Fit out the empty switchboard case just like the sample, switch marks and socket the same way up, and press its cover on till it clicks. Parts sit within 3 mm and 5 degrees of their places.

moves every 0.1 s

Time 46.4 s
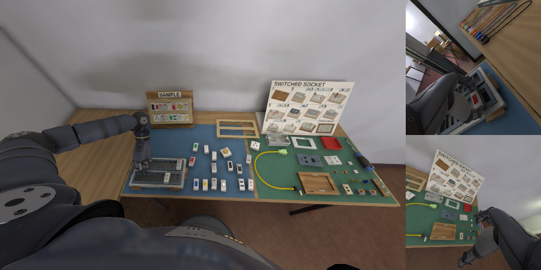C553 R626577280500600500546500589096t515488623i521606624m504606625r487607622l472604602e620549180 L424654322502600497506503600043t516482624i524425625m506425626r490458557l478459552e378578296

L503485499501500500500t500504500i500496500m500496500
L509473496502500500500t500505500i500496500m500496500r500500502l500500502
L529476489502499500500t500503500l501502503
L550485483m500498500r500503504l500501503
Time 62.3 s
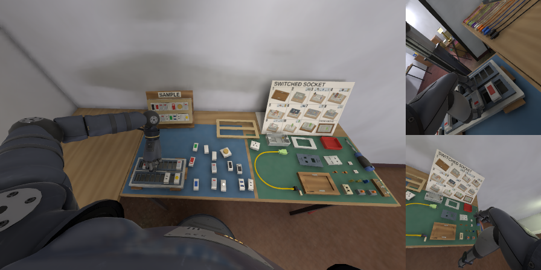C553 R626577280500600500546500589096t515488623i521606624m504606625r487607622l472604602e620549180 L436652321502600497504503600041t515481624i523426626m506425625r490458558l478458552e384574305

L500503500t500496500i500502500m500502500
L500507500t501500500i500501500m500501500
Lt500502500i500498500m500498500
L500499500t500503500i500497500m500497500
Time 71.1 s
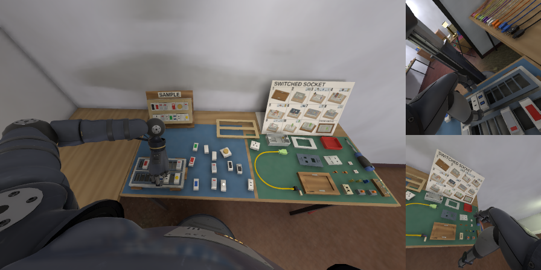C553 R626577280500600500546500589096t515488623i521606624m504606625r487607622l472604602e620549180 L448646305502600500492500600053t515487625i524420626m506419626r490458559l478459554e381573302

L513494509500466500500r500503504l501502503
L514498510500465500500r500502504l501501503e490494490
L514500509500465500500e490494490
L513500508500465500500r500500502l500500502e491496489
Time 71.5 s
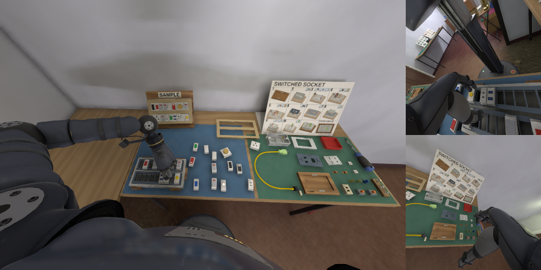C553 R626577280500600500546500589096t515488623i521606624m504606625r487607622l472604602e620549180 L454644309501600501445500583054t515487625i524419626m506419626r490461564l479461557e377571298

L513500508500465500500r500500502e490496488
L514500509500465500500l500500502
L514500509500465499500r500499501
L514500509500465499500r500499501
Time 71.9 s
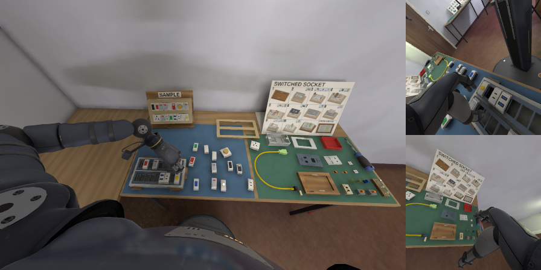C553 R626577280500600500546500589096t515488623i521606624m504606625r487607622l472604602e620549180 L460644313500600501411500545054t515487625i524419626m506419626r490460565l479461559e373570294

L513500508500465500500
L513500508500465500500
L513500508500465500500
L514500508500465500500
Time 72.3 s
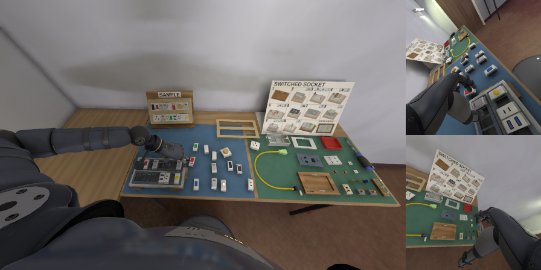C553 R626577280500600500546500589096t515488623i521606624m504606625r487607622l472604602e620549180 L465644316500600501400500502054t515487625i524419626m506419626r490460566l479461560e372570291

L514500509500465500500e504516498
L514500509500465500500
L514500509500464500500
L514499510501464500500
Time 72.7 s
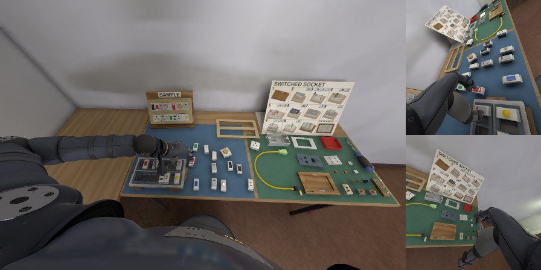C553 R626577280500600500546500589096t515488623i521606624m504606625r487607622l472604602e620549180 L471645320499600499415499447054t515487625i524419626m506419626r490460566l479461560e374578291

L514499511501464500500
L514500510501464500500
L513500510500465500500
L512501509500468500500
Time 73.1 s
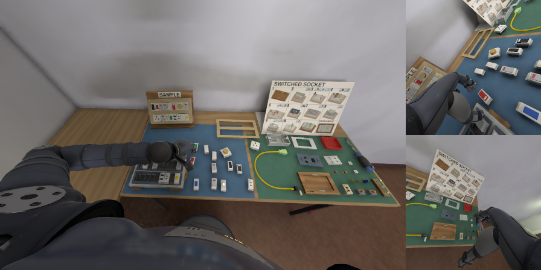C553 R626577280500600500546500589096t515488623i521606624m504606625r487607622l472604602e620549180 L477644324500600500453500412054t515487625i524419626m506419626r490460566l479461560e384592294

L510504507500474500500
L507506504500481501500
L503504502500490501500
hold
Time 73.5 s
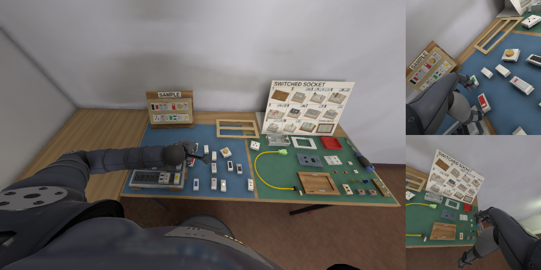C553 R626577280500600500546500589096t515488623i521606624m504606625r487607622l472604602e620549180 L480646326500600500480500402054t515487625i524419626m506419626r490460566l479461560e394601295

hold
hold
L500514500e500500499
L500526500
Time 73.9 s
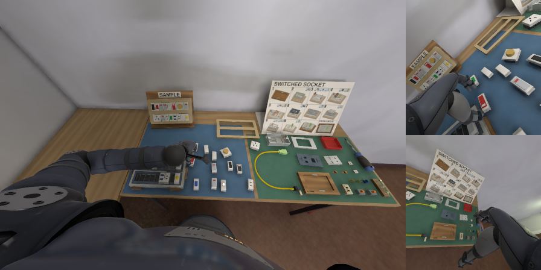C553 R626577280500600500546500589096t515488623i521606624m504606625r487607622l472604602e620549180 L480648327500600500480500402054t515487625i524419626m506419626r490460566l479461560e394602296

L499528500
L500522500
L500512500
hold
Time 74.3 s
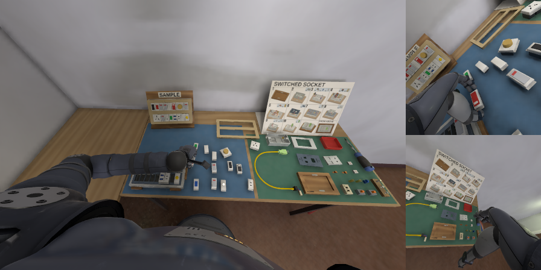C553 R626577280500600500546500589096t515488623i521606624m504606625r487607622l472604602e620549180 L480657327500600500480500402054t515487625i524419626m506419626r490460566l479461560e394604293

hold
Lt500496500i500504500m500505500
Lt500495500i500505500
Li500505500m500505500
Lt500499500i500501500m500501500
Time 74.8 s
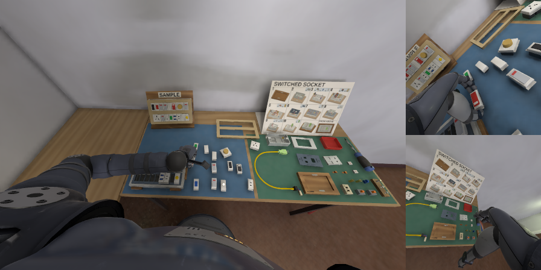C553 R626577280500600500546500589096t515488623i521606624m504606625r487607622l472604602e620549180 L480657327500600500480500402048t515485625i524423626m506423626r490460566l479461560e394604293

Lt500495499i500502499m500502499r500500499l500500499
Lt501492499i500503499m500503499r500500497l501500497
hold
Li499504500m500504499r500500497l501499497
Lt500494499i499504500m500504499r500500497l501500497
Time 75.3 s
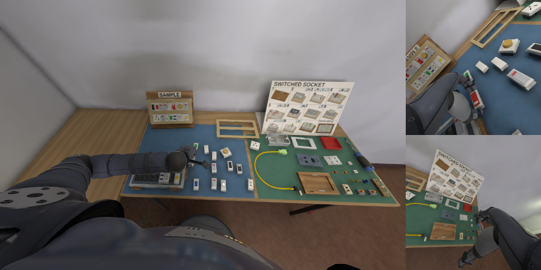C553 R626577280500600500546500589096t515488623i521606624m504606625r487607622l472604602e620549180 L480657327500600500480500402042t515482624i524424625m506424625r490460563l479461557e394604293

Li500504500m500504500r500500497l500500498
L500500500t500494500r500500497l500500498
L500488499500501500500
L499473499500503500500t500493499i499504499m500503499r500499498l500499499
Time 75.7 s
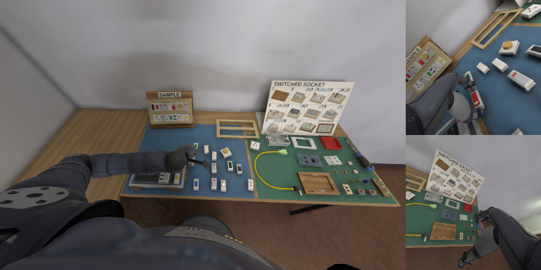C553 R626577280500600500546500589096t515488623i521606624m504606625r487607622l472604602e620549180 L480653326500600500479500402041t515482625i524425625m506426625r490460559l479461554e394603293

L495462500500511500500t501492499i499505499m500504499l500499499
L491462499500521500500
L489474498500529500500r499499499l500499499e468460501
L487487498500533500500
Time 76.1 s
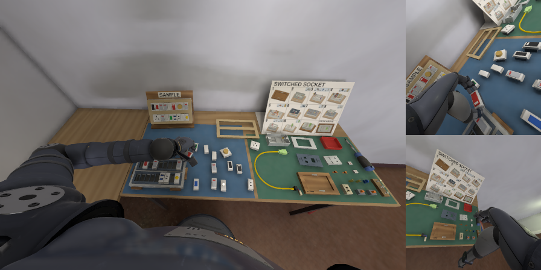C553 R626577280500600500546500589096t515488623i521606624m504606625r487607622l472604602e620549180 L477641326500600500454500411041t515482624i523426625m506426625r490459558l479459553e385591295

L486496498499534500500
L487500497499534500500
L487501498499533500500
L487500498500533499500
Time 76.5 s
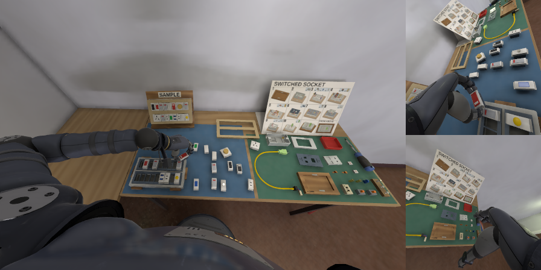C553 R626577280500600500546500589096t515488623i521606624m504606625r487607622l472604602e620549180 L471640325499600500414499449041t515482624i523426625m506426625r490459558l478459552e375577292

L486500498500534499500
L486500499500534500500
L487500499500534500500
L488500498499534500500
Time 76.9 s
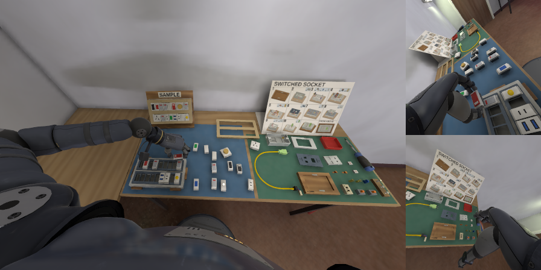C553 R626577280500600500546500589096t515488623i521606624m504606625r487607622l472604602e620549180 L465640324499600501400499496041t515482624i523426625m506426625r490459558l478459552e373571292

L488500497499534499500
L488500497500534499500
L487500497500534500500
L487500497500534500500
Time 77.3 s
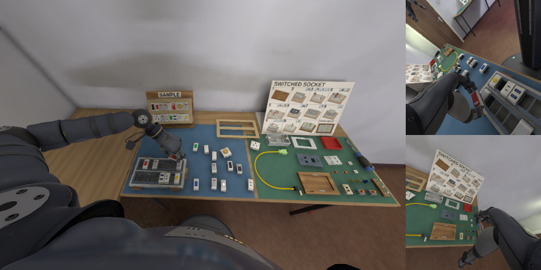C553 R626577280500600500546500589096t515488623i521606624m504606625r487607622l472604602e620549180 L460640323500600500410500544041t515482624i523426625m506426625r490459558l478459552e375572295

L487500498500534500500
L488500498500534500500e513501516
L488500498500534501500
L487500498500534501500
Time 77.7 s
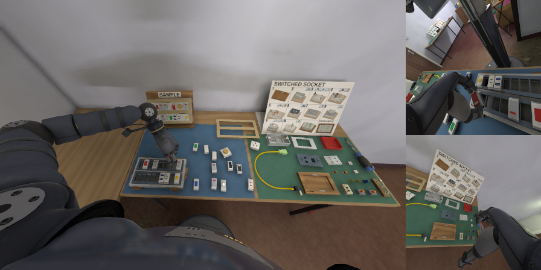C553 R626577280500600500546500589096t515488623i521606624m504606625r487607622l472604602e620549180 L455640322500600500443500582041t515482624i523426625m506426625r490459558l478459552e380573301

L487500498500534501500
L487500498500533500500
L488501498500531500500
L489503498500529501500
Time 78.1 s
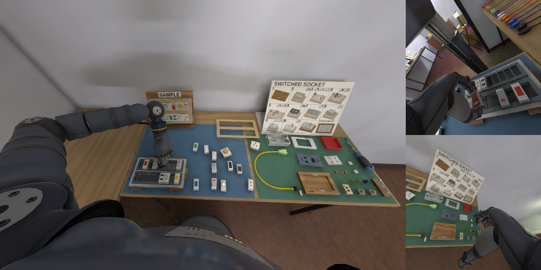C553 R626577280500600500546500589096t515488623i521606624m504606625r487607622l472604602e620549180 L449640321501600500486500599041t515482624i523426625m506426625r490459558l478459552e385574306

L492509498500522501500
L495514499500513501500
L498512499500506500500
L499506500
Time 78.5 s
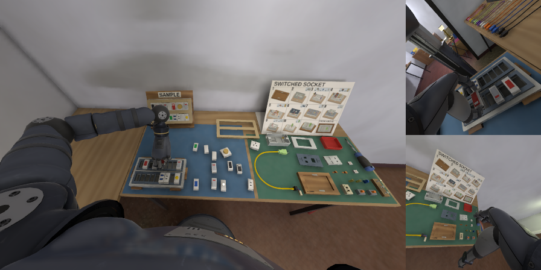C553 R626577280500600500546500589096t515488623i521606624m504606625r487607622l472604602e620549180 L447645321500600500504500600041t515482624i523426625m506426625r490459558l478459552e388576307

hold
hold
L500500499
hold
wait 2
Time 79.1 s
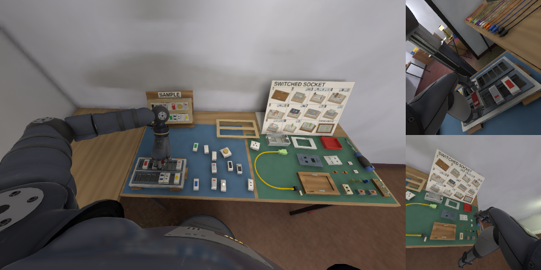C553 R626577280500600500546500589096t515488623i521606624m504606625r487607622l472604602e620549180 L447645321500600500504500600041t515482624i523426625m506426625r490459558l478459552e388577307

L500505500498501499500
L500510500497502498500
L500512500
L500511500
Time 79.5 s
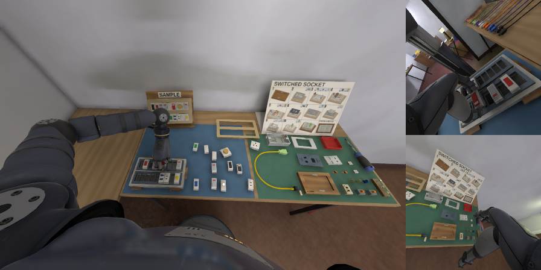C553 R626577280500600500546500589096t515488623i521606624m504606625r487607622l472604602e620549180 L447649321502600497506502600041t515482624i523426625m506426625r490459558l478459552e389578307

L500511500
L500510500e503501502
L500507500
hold
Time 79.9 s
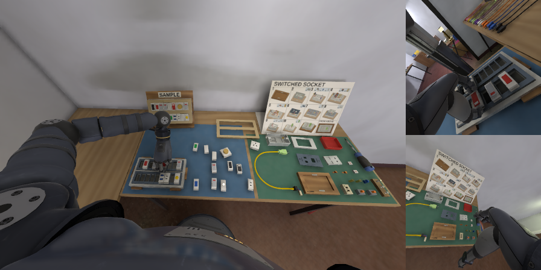C553 R626577280500600500546500589096t515488623i521606624m504606625r487607622l472604602e620549180 L447652321502600498506502600041t515482624i523426625m506426625r490459558l478459552e390579308

hold
hold
L500503500t501496499i500502500m500502499
L500506500t500499500i500499500m500500501
L500505500t500502500i500498500m500498500
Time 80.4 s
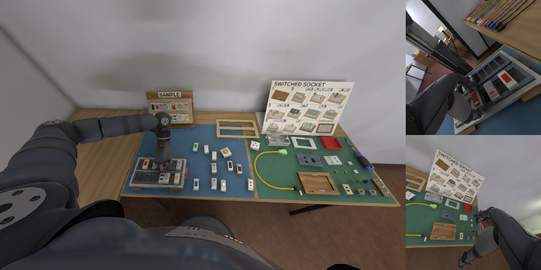C553 R626577280500600500546500589096t515488623i521606624m504606625r487607622l472604602e620549180 L447654321502600498506502600042t515482624i524425625m506425626r490459558l478459552e390580308

L500499500t500503500i500497500m500497500
L503486500501500500500t500504500i500496500m500496500
L510474500502499500500t500504500i500496500m500495500r500500502l500500502
L531475502502497500500r500501504l500500503
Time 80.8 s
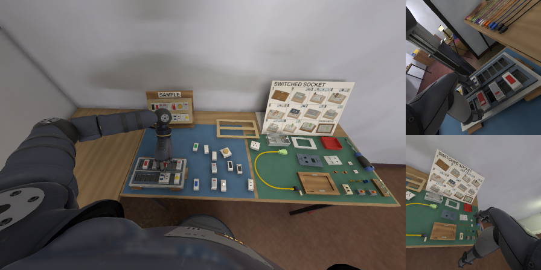C553 R626577280500600500546500589096t515488623i521606624m504606625r487607622l472604602e620549180 L451647321502600500505500600051t515486624i524421625m507420625r490459559l478459553e390578308

L552485503501494500500l500500503
L564494505500493501500i500499500r500500504l501502504e543510525
L566498505500493501500r500499503e549510524
L566500505500493501500r500500502l501501503e552510521
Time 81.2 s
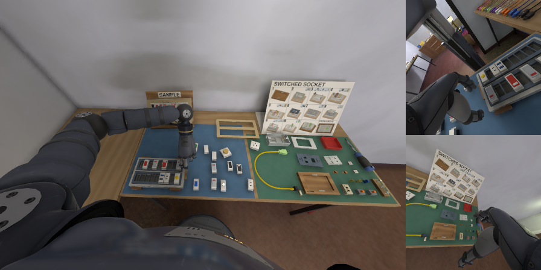C553 R626577280500600500546500589096t515488623i521606624m504606625r487607622l472604602e620549180 L477645323501600500495500600053t515487624i524419625m507419625r490459564l479461558e406582317

L565500504500493500500r500500502e553509517
L563500504500494500500
L559500504500494500500l500500501
L548500503500495500500r500501501
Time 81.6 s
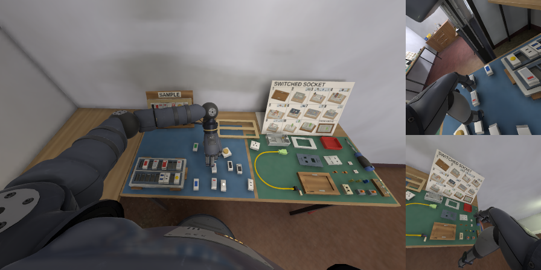C553 R626577280500600500546500589096t515488623i521606624m504606625r487607622l472604602e620549180 L500645324500600499487501599053t515487624i524419625m507419625r490459565l479461559e429585323

L535500502501496500500
L518500501
L505499501
hold
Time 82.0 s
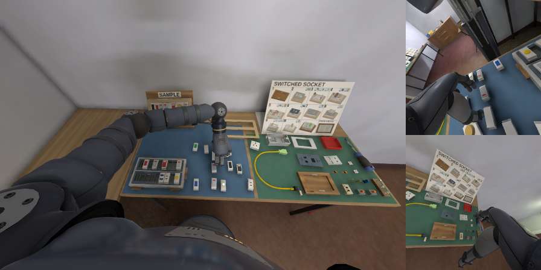C553 R626577280500600500546500589096t515488623i521606624m504606625r487607622l472604602e620549180 L510644325499600500483500599053t515487624i524419625m507419625r490460566l478461560e438586324

L499500500
B500500499
B500500489
L500500500 B500500472
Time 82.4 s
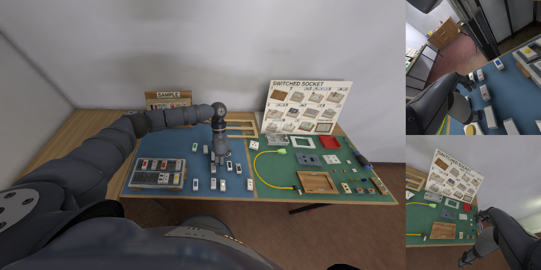C553 R626577280500600500546500589096t515488623i521606624m504606625r487607622l472604602e621549181 L510645325500600500483500599053t515487624i524419625m507419625r490460566l478461560e437586323

B500500454
R502500497 L502499499 B500500447
B500500451
B500500465
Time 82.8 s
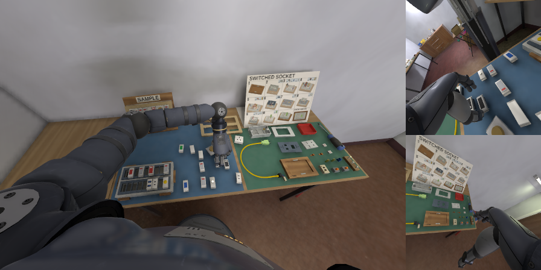C553 R626577279500600500546500589096t515488623i521606624m504606625r487607622l472604602e620549182 L510644325499600500483500599053t515487624i524419625m507419625r490460566l478461560e436586323

R498499502 B500500484
R497499503 L497501501
hold
hold
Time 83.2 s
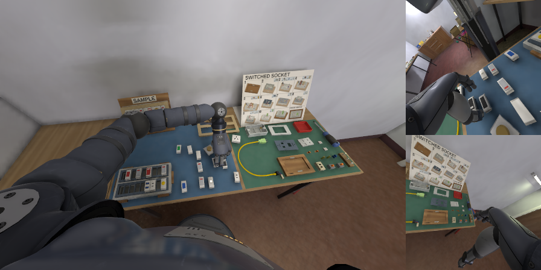C553 R626577279500600500546500589096t515488623i521606624m504606625r487607622l472604602e620549179 L510645325500600500483500599053t515487624i524419625m507419625r490460566l478461560e438586324

hold
hold
L500515500500499500500
L499530500
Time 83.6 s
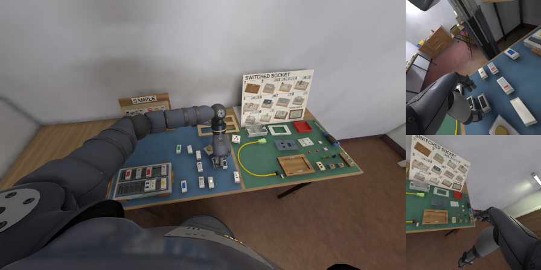C553 R626577280500600500546500589096t515488623i521606624m504606625r487607622l472604602e620549180 L510649325499600500482500598053t515487624i524419625m507419625r490460566l478461560e438587324

L499532500500499500500
L500524500
L500513499
L500504499
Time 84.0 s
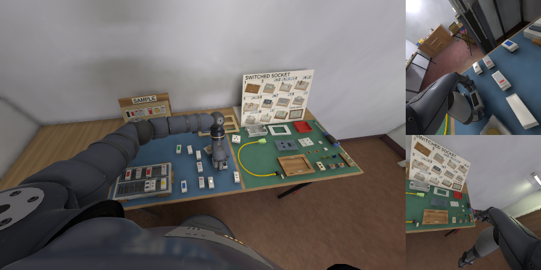C553 R626577280500600500546500589096t515488623i521606624m504606625r487607622l472604602e620549180 L510657325499600500482500598053t515487624i524419625m507419625r490460566l478461560e439592321

hold
hold
Lt500495500i500505500m500505500
hold
Lt500495500i500505500m500505500
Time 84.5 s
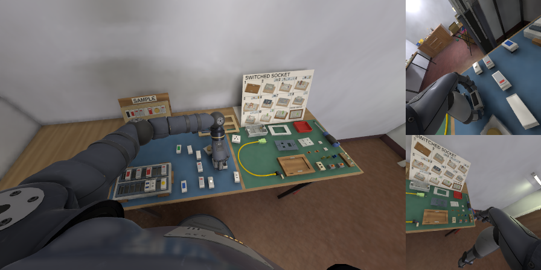C553 R626577280500600500546500589096t515488623i521606624m504606625r487607622l472604602e620549180 L510657325500600500482500598047t515485625i524423625m507423626r490460566l478461560e439592321

Lt500498500i500501500m500501500
Lt500494499i500502500m500502499r500500498l501500498
Lt500492499m500503499r500500497
Lt500492499i500504500m500504499r500500497l501500497
Lm500504499r500500497
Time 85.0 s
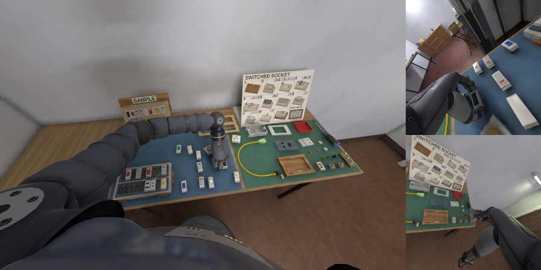C553 R626577280500600500546500589096t515488623i521606624m504606625r487607622l472604602e620549180 L510657325500600500482500598045t515483624i524423626m507423625r490460563l479461557e439592321

Li499505499m500505499r500500497l500500498
Lt500493499r500500497l500500498
L499493501t500492499r500500497l500500498
L499478501
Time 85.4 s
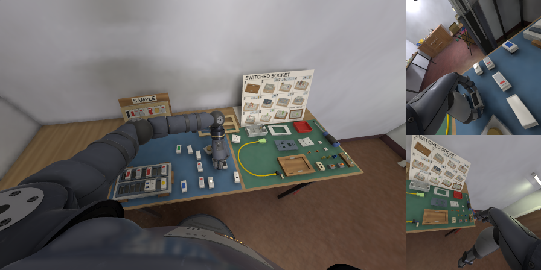C553 R626577280500600500546500589096t515488623i521606624m504606625r487607622l472604602e620549180 L510655325499600500482500598041t515481624i523426625m507425625r490460560l479461554e439591321

L489466498i500503500r500499498l500499498e482484507
L471461495
L453468492
L441481490499501500500m499504500r500498499l500499499
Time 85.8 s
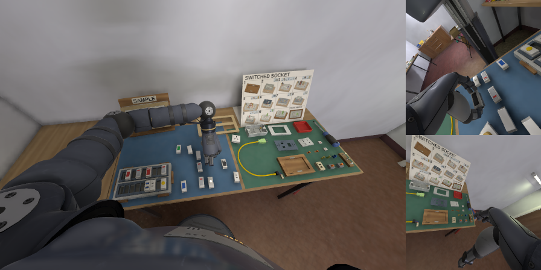C553 R626577280500600500546500589096t515488623i521606624m504606625r487607622l472604602e620549180 L496641323500600501482499598041t515481624i523426625m507425625r490459558l478460553e425585323

L436493489499501500500
L435499489e442490481
L435500490500501500500e444487477
L435500490e447485473
